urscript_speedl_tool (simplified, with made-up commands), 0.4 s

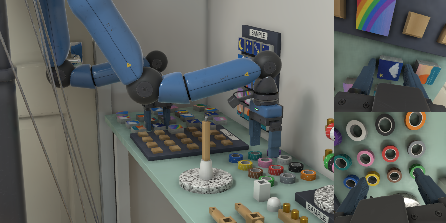R 254 491 1424, 0 100 0, 32 0 -95, 94. L -41 552 1838, 0 100 0, -94 0 -34, 56. Base. Camera 568, 0 26 96, 100 1 0

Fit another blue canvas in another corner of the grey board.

right: speedl(in_tool([0.000, 0.000, 0.000, 0.00, 0.00, 0.00]), a=5)
right: rq_move(0)
left: speedl(in_tool([0.000, -0.001, 0.000, 0.00, 0.00, 0.00]), a=5)
left: rq_move(211)
set_base([0.000, 0.000, 0.000])
